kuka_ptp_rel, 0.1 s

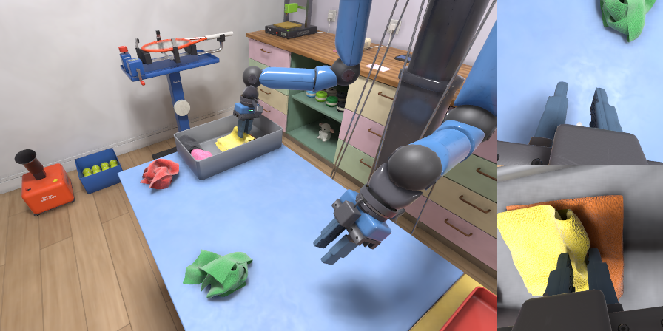R joints 38 -10 104 8 -83 52, 362 -393 42, 23 0 -97, -97 0 -23, 19. L joints 7 2 103 16 -75 -29, 555 213 139, 52 -21 -83, -38 -93 0, 28. Torso joints 777. Base. Camera 850 402 607, -42 -66 -62, -83 56 -3

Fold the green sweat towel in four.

R: PTP_REL {A1 -0.28, A2 0.14, A3 -0.03, A4 -0.56, A5 -0.53, A6 0.30}
R: GRIP(24.2)
